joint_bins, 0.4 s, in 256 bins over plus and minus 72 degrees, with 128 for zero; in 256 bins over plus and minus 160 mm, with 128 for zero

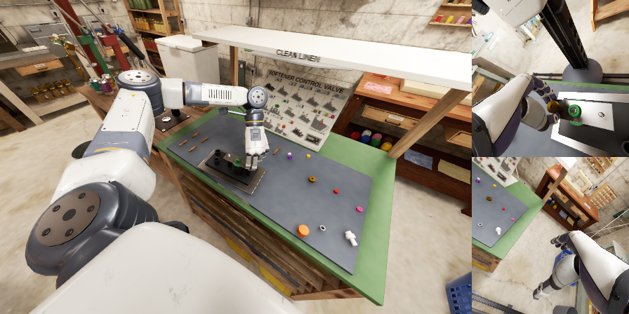R joints 72 110 -22 139 -68 87 -141, 290 -346 1195, 0 0 -100, 100 0 0, 96, tips 15 -12 123, 21 106 124, 4 106 125, -13 107 122, -28 104 102. L joints 97 53 -105 95 130 -87 -102, 450 238 960, -1 0 -100, 75 66 0, 24, tips 14 -25 124, 24 -64 124, 7 -64 125, -10 -43 56, -22 -42 51. Torso joints 690. Base. Head 37 47. Camera 114 48 1401, 54 41 -73, 60 -80 0

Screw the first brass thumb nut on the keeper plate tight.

128 128 128 128 128 128 128 255 128 128 128 128 128 128 128 128 128 128 128 128 128 128 128 133 152 123 153 112 174 199 71 129 127 128 127 126 128 128 126 128 128 128 131 128 128 128 128 128 128 128 128 128
